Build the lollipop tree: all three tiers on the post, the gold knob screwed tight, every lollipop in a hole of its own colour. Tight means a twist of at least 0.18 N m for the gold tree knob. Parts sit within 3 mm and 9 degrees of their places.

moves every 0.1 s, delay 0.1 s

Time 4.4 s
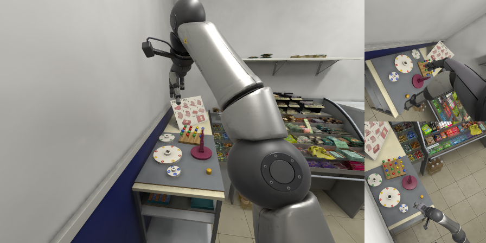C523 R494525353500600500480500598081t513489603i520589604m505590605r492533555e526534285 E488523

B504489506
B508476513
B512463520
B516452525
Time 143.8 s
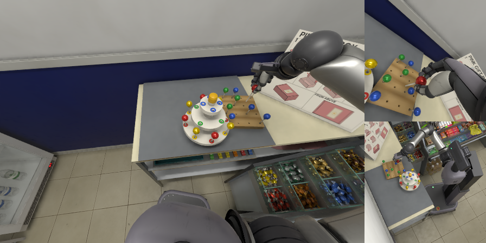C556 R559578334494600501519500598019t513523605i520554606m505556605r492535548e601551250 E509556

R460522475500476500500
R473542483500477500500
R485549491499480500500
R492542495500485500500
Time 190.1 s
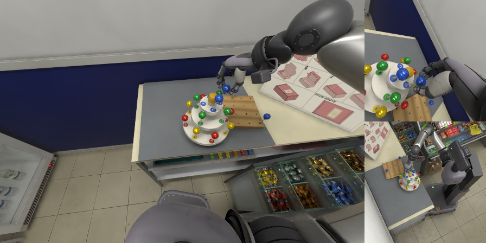C556 R533566324497600499444499583025t512520605i520557605m505557606r492536547e597545254 E509556

R528504539500510499500i500505500r500499504
R531520544500511499500t501498500m500504499r500499505e498508514
R531532544500511499500t501499500r500499505
R531539543501511499500r500499504
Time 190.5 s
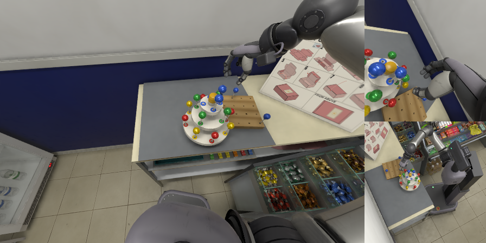C557 R541569335498600499453500588034t512516605i520562605m505563605r492535551e596546258 E509556

R530542542501511499500r500499504
R529544541501510499500
R529545540501510499500
R528546539501510499500
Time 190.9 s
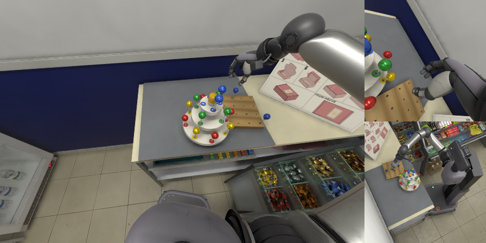C557 R551582349498600500463500593034t512516605i520562605m505563605r492534555e595550263 E509556

R528546538500510499500e494517520
R526544535500510498500e493518521
R521538528500509498500
R514530521501507499500
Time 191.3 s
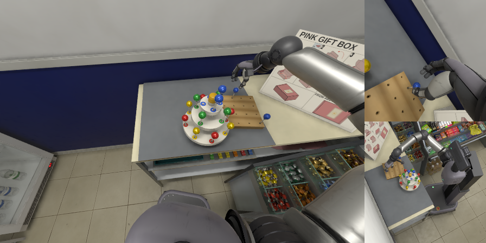C557 R561598362500600499475501597034t512516605i520562605m505563605r492534555e593555270 E509556

R508518512
hold
hold
R499500499
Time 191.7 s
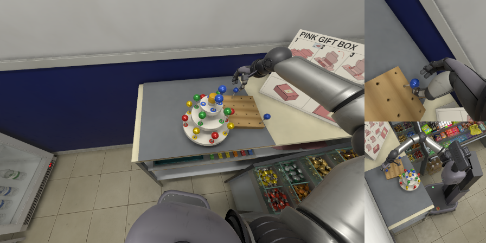C557 R563603365500600500479500598034t512516605i520562605m505563605r492534555e592557272 E509556

hold
hold
R499505498503500499500
R499512498505500499500
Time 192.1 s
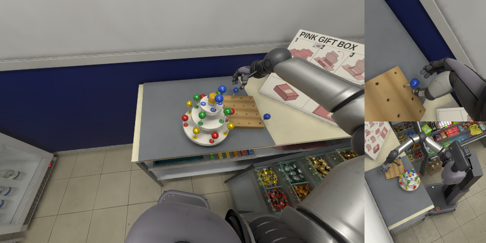C557 R563604365500600500479500598034t512516605i520562605m505563605r492534555e592557271 E509556

R499515498505500500500
R499514498t500505500i500496500m500496500
R499510499502500500500i500495500
R499506499t500505500i500495500m500495500
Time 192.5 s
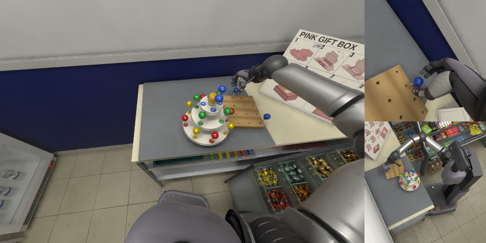C557 R563608365500600505479495598028t513519605i520559605m505560605r492534555e593558270 E509556

Rt500505500i500495500m500495500
Rt500505500i500495500m500495500
Rt500499500i500499500m501495500
R499498499t500503499i499498499m500500499
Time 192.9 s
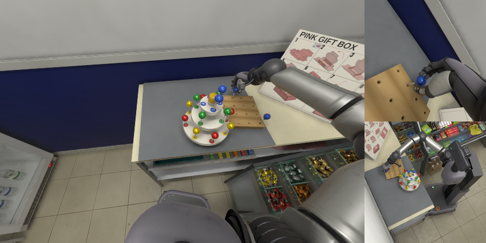C557 R563609365500600506479495598021t512522605i520555606m505556605r492534555e594559270 E509556

R499490499t501509498i499497499m500499499r500500499
R497478498500501500500t501514497i499495499m500497499r500500497
R492461493499505500500t501512497m500496499
R485448486498509500500t501511497i499493498m500494498r500500498e496477493
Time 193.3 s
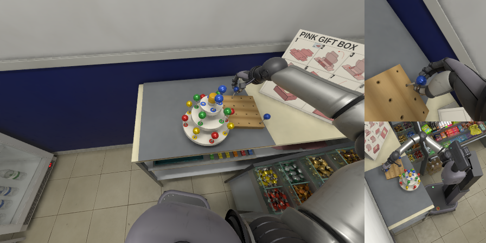C557 R563606364500600505479495598020t513524605i520556606m505556605r492534553e593556269 E509556

R476442479498513500500i499492498r500500498e495472490
R468442473498515500500t501511497r500500498e492470491
R463445469498515500500r500500498
R460448466497516500500t501513496m500494498r500500498
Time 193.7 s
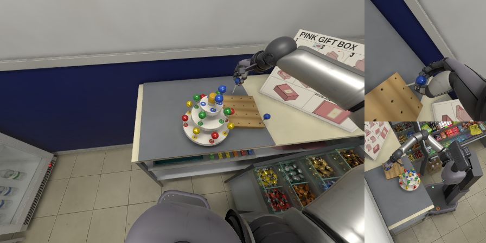C557 R556588358501600503493497600019t513524604i520555605m505556605r492534551e591547266 E509556

R458450465497516499500r500500498
R457451464497516499500r500500498
R456453463497516500500
R455456461497516500500e474468495
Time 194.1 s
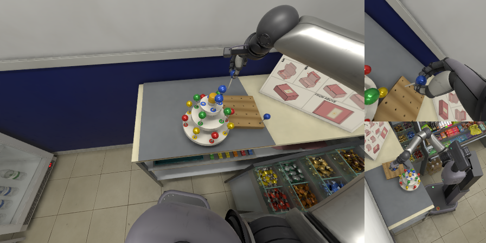C557 R542572347501600500511500599019t512524604i520555605m505556605r492534549e585535264 E509556

R453465460497516500500r500501499e473471496
R453477460497516500500e472474497
R462495468497514500500
R474509478498512500500
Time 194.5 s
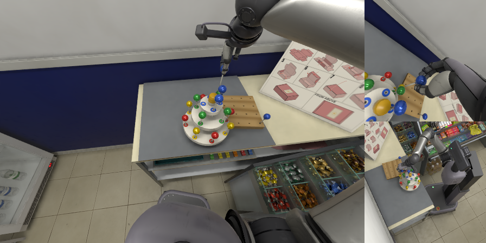C557 R528561334501600497528503596019t512524604i520555605m505556605r492535547e576526263 E509556

R487513489r499501499
hold
hold
hold
